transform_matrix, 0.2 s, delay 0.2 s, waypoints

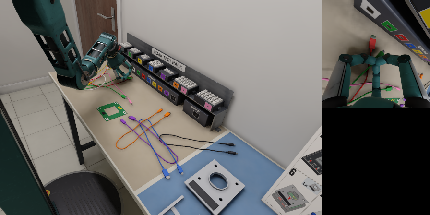R 475 213 27, 43 -25 -87, -5 -97 25, 0, tips 0 -10 136, 5 3 135, -9 5 137. Base. Camera -30 -603 554, 56 57 -60, 76 -64 9
matrix: 0.901 -0.050 0.431 0.475 0.064 -0.967 -0.247 0.213 0.429 0.250 -0.868 0.027; gripper: 0.000; thumb: 0.000 -0.010 0.136; index: 0.005 0.003 0.135; middle: -0.009 0.005 0.137
base: 0.000 0.000 0.000

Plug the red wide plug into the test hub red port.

matrix: 0.903 -0.151 0.403 0.471 -0.034 -0.958 -0.284 0.193 0.429 0.242 -0.870 0.046; thumb: 0.000 -0.004 0.132; index: -0.001 0.000 0.131; middle: -0.001 0.000 0.131
